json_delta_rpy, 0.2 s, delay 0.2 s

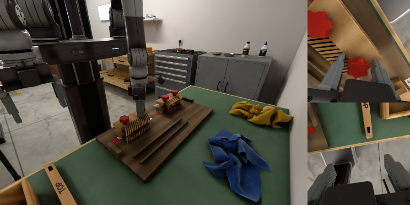R 300 -304 206, 1 0 -100, -1 -100 0, 94. L 375 3 90, -1 1 -100, -65 76 1, 52. Base. Camera 755 -355 395, -58 68 -46, 76 64 -1

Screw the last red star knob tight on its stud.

{"left": {"position": {"x": 0.4, "y": 0.4, "z": 0.0}, "rotation": {"roll": 0.4, "pitch": -0.2, "yaw": 25.4}}}
